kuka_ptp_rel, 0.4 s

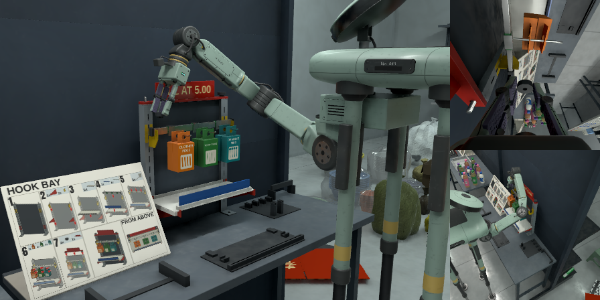R joints 13 107 -56 81 -69 100 -13, 652 333 429, -3 44 -90, -100 -6 0, 30. Torso joints 617. Base. Camera -496 1167 575, 71 -68 -19, -69 -72 0

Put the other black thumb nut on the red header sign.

PTP_REL {A1 -3.08, A2 3.69, A3 0.08, A4 -7.58, A5 0.66, A6 2.41, A7 -2.41}
GRIP(20.8)
